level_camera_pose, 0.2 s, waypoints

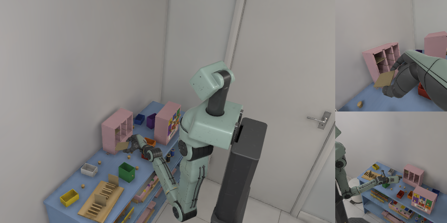R -153 1238 1389, -75 61 24, 13 -22 97, 36, tips 20 18 149, 19 94 150, 8 54 76, -14 52 68. Base. Camera 1375, 4 57 82, 100 -8 0
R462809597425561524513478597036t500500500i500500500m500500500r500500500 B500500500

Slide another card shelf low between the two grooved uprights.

R466811605421553530525484595021t501516498i502485498
